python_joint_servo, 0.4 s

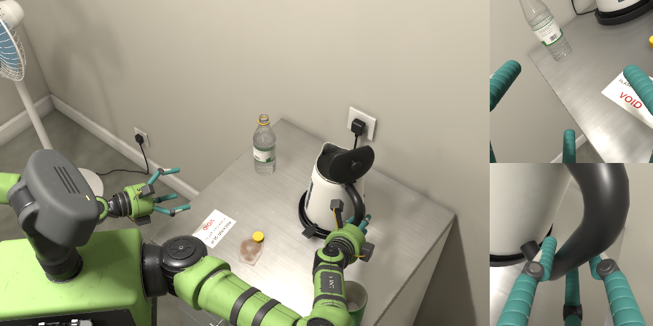R joints 79 138 -111 126 -6 -21 -145, 268 -625 120, 73 -51 -46, 7 -61 79, 34. L joints 84 16 -118 110 143 30 120, 431 -186 113, 33 -92 -21, -94 -34 1, 102. Torso joints 743. Camera -536 -324 1340, 65 -2 -76, -8 -100 -4
right.servo_j([1.383, 2.401, -1.943, 2.194, -0.112, -0.372, -2.536])
right.gripper.move(0.034)
left.servo_j([1.466, 0.285, -2.051, 1.913, 2.493, 0.517, 2.096])
left.gripper.move(0.102)
torso.move(0.743)

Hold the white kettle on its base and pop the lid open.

right.servo_j([1.464, 2.374, -1.921, 1.740, -0.235, 0.321, -2.582])
right.gripper.move(0.000)
left.servo_j([1.474, 0.281, -2.053, 1.916, 2.504, 0.522, 2.093])
torso.move(0.742)
